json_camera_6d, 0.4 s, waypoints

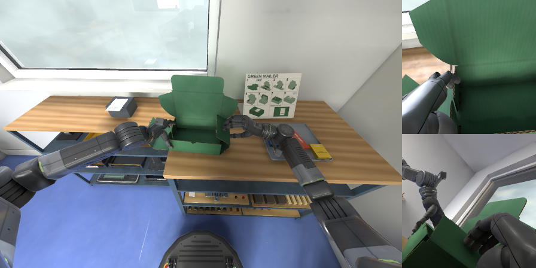R 122 -9 596, -83 21 52, -53 -62 -59, 36, tips 15 21 124, 21 73 125, 4 72 125, -12 73 122, -27 75 109. L -119 21 612, 52 51 68, 13 75 -65, 96, tips -6 -13 123, 22 -130 106, 4 -131 107, -13 -131 104, -31 -125 84. Base. Head 0 42. Camera 519, 0 -68 -74
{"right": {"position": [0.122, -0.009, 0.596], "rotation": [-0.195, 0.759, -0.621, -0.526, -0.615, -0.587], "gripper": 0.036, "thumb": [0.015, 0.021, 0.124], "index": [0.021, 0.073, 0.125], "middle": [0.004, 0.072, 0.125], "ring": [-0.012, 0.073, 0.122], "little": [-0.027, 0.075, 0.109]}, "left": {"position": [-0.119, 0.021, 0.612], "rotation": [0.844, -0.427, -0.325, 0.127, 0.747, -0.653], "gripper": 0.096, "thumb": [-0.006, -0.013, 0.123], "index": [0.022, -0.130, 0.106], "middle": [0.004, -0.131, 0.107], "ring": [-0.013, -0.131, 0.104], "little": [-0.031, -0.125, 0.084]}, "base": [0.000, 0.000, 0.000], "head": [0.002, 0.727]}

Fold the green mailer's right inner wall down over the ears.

{"right": {"position": [0.097, -0.012, 0.597], "rotation": [-0.188, 0.767, -0.614, -0.608, -0.582, -0.540], "gripper": 0.036, "thumb": [0.015, 0.022, 0.125], "index": [0.021, 0.072, 0.125], "middle": [0.004, 0.072, 0.125], "ring": [-0.012, 0.073, 0.122], "little": [-0.027, 0.075, 0.109]}, "left": {"position": [-0.119, 0.022, 0.614], "rotation": [0.842, -0.433, -0.323, 0.127, 0.740, -0.660], "gripper": 0.088, "thumb": [-0.005, -0.017, 0.124], "index": [0.017, -0.130, 0.106], "middle": [0.008, -0.126, 0.111], "ring": [-0.012, -0.131, 0.105], "little": [-0.030, -0.125, 0.084]}, "base": [0.000, 0.000, 0.000], "head": [0.003, 0.727]}
